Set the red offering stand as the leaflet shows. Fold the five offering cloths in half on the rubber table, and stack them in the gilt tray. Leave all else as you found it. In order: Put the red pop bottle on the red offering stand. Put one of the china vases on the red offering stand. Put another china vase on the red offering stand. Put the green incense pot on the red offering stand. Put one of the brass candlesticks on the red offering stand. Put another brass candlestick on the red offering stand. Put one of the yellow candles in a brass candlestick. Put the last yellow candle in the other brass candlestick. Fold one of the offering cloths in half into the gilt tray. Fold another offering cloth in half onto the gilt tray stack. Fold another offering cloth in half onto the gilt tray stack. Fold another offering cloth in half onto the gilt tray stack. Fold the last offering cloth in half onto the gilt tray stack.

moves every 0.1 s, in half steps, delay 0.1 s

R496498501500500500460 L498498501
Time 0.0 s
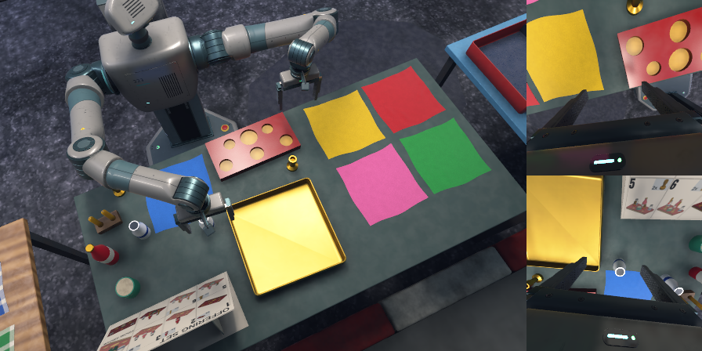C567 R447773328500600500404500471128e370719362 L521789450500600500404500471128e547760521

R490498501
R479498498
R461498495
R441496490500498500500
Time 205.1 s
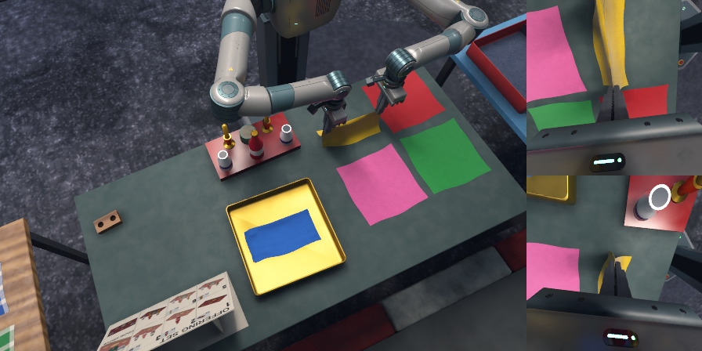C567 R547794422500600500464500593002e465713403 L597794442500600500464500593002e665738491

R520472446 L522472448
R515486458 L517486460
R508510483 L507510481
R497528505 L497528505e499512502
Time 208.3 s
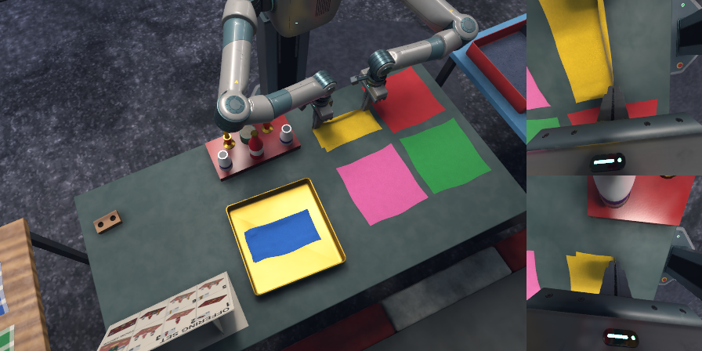C567 R540815440500600500464500593002e466729403 L590814459500600499463501593002e666754498

R508424479e495442497 L508422479
R509410474 L510410476
R512404469 L512404469
R514406463 L514408463
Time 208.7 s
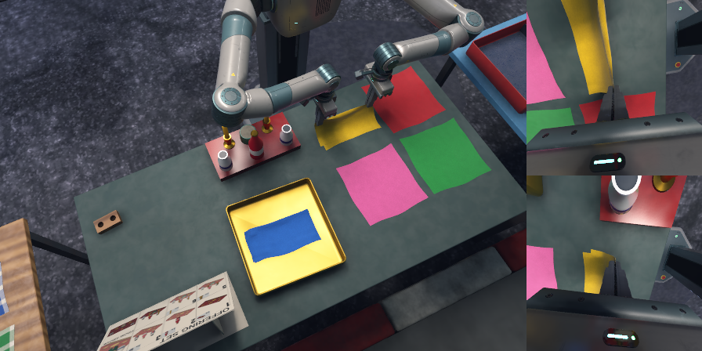C567 R542801436500600500464500593002e466720402 L592801455500600499463501593002e666746495

R520416448 L520416448e498432478
R525430435 L525430435e501420481
R530448423 L530446423500500500500e494428479
R534460415 L534458415
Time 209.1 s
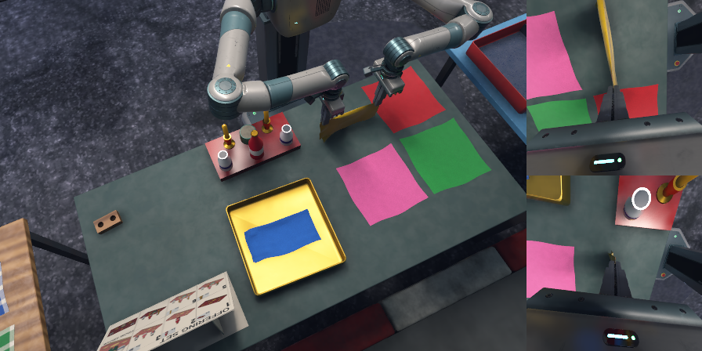C567 R545788426500600500464500593002e464711403 L596787446500600500463500593002e666734492

R535468411500500500500 L535468411
R536472408 L536470408
R536472408 L536472408
R536472408 L537472410
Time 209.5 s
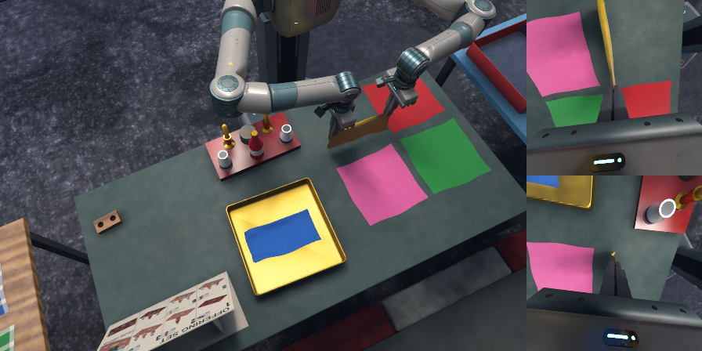C567 R551782410499600501464499593002e467708403 L602782430499600501463499593002e664727488

R536472408e535490500 L537472410
R534472409e540488501 L537472410
R535472411 L536472408
R535472411 L535474411
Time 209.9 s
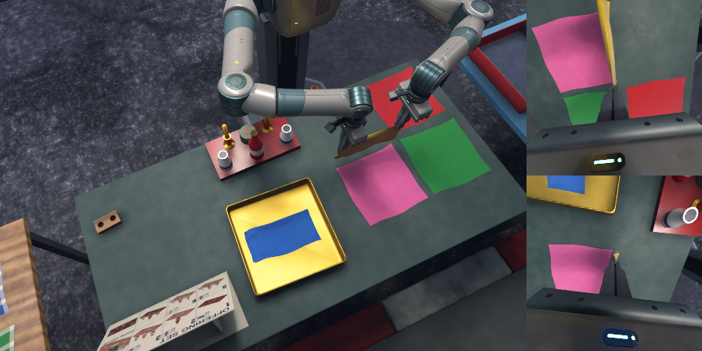C567 R557778396500600501464499593002e473706403 L607778416499600501463499593002e659724482

R532476418 L532474418
R528478430 L528478430
R520484448 L522482448
R515486465 L515488465
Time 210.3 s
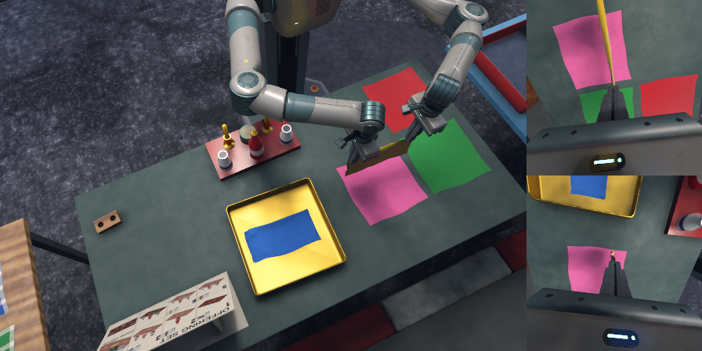C567 R563774381500600501464499593002e481705403 L613774401499600501463499593002e651720476

R507492481 L507492481
hold
hold
hold
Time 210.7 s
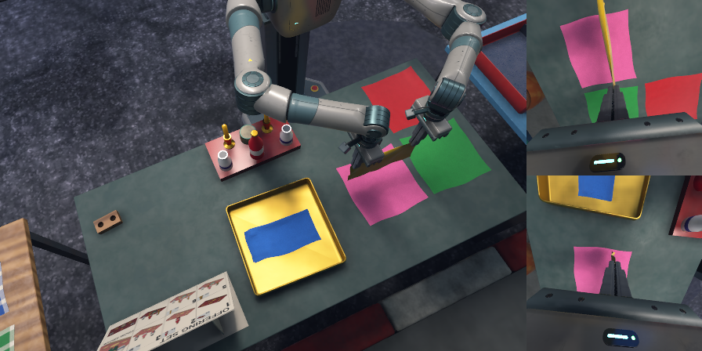C567 R565772376500600501464499593002e484705404 L615772396499600500463500593002e648719473

hold
hold
hold
hold
